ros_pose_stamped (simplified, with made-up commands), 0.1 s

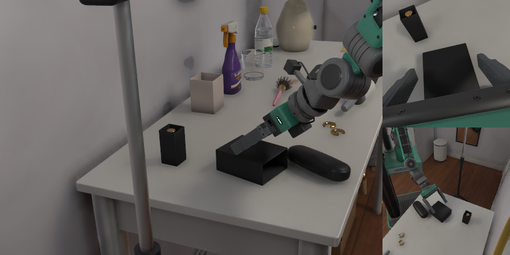R 198 -540 79, 37 -67 -65, -87 -49 0, 110. Camera 642 393 547, -28 -88 -39, -94 33 -5
pose: {position: {x: 0.1976, y: -0.5398, z: 0.0794}, orientation: {x: 0.784, y: -0.457, z: 0.363, w: 0.213}}
gripper: {position: 0.1100}

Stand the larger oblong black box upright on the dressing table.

pose: {position: {x: 0.1969, y: -0.5400, z: 0.0783}, orientation: {x: 0.783, y: -0.457, z: 0.363, w: 0.214}}
